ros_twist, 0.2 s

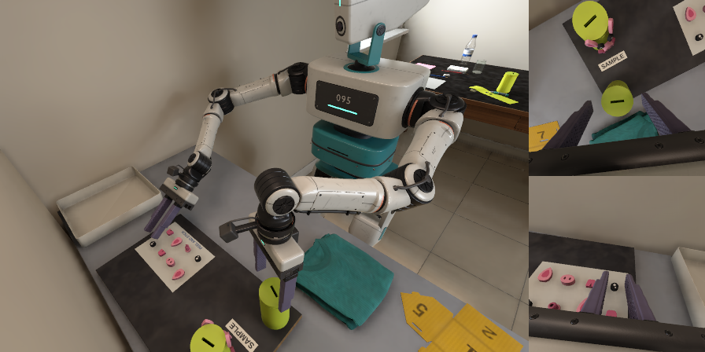R 722 -277 70, 84 3 -54, 4 -100 0, 32. L 634 157 167, 7 -1 -100, -30 -95 -1, 95. Base. Camera 848 382 715, -54 -57 -62, -70 71 -5

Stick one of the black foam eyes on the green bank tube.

right_twist: {linear: {x: 0.035, y: 0.000, z: -0.059}, angular: {x: 0.00, y: 0.00, z: 0.00}}
right_gripper: {position: 0.032}
left_twist: {linear: {x: 0.009, y: -0.002, z: -0.094}, angular: {x: 0.04, y: 0.20, z: -0.04}}
left_gripper: {position: 0.095}
cmd_vel: {linear: {x: 0.000, y: 0.000}, angular: {z: 0.00}}
